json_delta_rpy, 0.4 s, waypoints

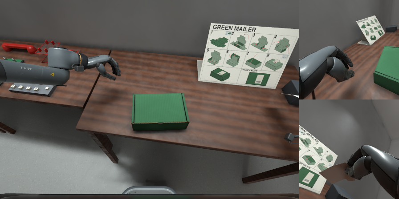R 453 -609 180, 84 -34 -42, 39 -15 91, 0, tips 17 40 123, 24 52 124, 6 53 124, -13 50 120. L 603 157 157, -8 -46 -88, -80 56 -22, 10, tips 17 -33 123, 25 -60 125, 6 -60 124, -14 -61 121. Base. Head 0 54. Camera 123 0 638, 58 0 -81, 0 -100 0

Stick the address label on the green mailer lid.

{"right": {"position": {"x": -5.3, "y": 99.6, "z": 0.6}, "rotation": {"roll": -0.4, "pitch": -1.4, "yaw": 4.8}, "thumb": {"thumb_x": 1.3, "thumb_y": 10.6, "thumb_z": -3.7}, "index": {"index_x": -0.9, "index_y": -9.4, "index_z": -3.9}, "middle": {"middle_x": 0.0, "middle_y": -4.7, "middle_z": -2.2}, "ring": {"ring_x": -0.3, "ring_y": -0.7, "ring_z": -0.7}}, "left": {"position": {"x": 0.0, "y": 0.3, "z": -0.1}, "thumb": {"thumb_x": -0.1, "thumb_y": 1.0, "thumb_z": 0.3}, "index": {"index_x": -0.4, "index_y": -0.2, "index_z": 0.0}, "middle": {"middle_x": 0.0, "middle_y": 0.4, "middle_z": 0.2}, "ring": {"ring_x": -0.1, "ring_y": -0.7, "ring_z": -0.1}}, "head": {"pan": -0.1, "tilt": 0.0}}
